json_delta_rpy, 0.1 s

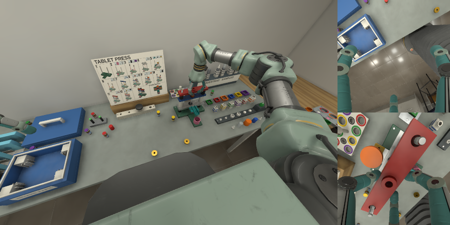R 580 -352 208, 0 0 -100, -100 -1 0, 47, tips 0 -36 147, 26 15 146, -24 15 146. L 329 330 451, 0 0 -100, 0 -100 0, 142, tips 0 82 147, 71 -41 147, -71 -41 147. Base. Camera 98 -24 682, 59 -20 -78, -31 -95 0

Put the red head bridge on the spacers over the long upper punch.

{"right": {"position": {"x": -0.5, "y": 0.2, "z": 0.4}, "grip": 0.23, "thumb": {"thumb_x": 0.0, "thumb_y": -6.0, "thumb_z": 1.5}, "index": {"index_x": 1.0, "index_y": 2.6, "index_z": 0.5}, "middle": {"middle_x": -1.4, "middle_y": 2.6, "middle_z": 0.5}}}
